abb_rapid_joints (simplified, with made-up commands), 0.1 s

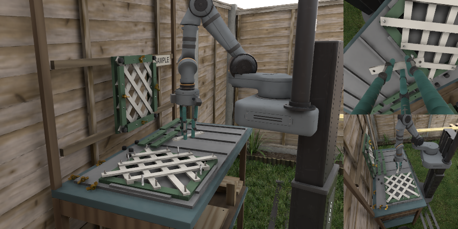R joints 11 -43 28 147 -9 5 23, 404 85 109, 1 -1 -100, -27 96 -1, 35. Torso joints 861. Base. Camera -267 1095 476, 58 -78 -22, -80 -60 -1
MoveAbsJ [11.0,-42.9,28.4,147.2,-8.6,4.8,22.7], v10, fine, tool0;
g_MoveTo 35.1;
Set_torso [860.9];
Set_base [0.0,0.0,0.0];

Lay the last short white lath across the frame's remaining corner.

MoveAbsJ [13.6,-60.5,30.6,142.4,-7.2,7.9,37.7], v800, fine, tool0;
g_MoveTo 0.0;
Set_torso [863.9];
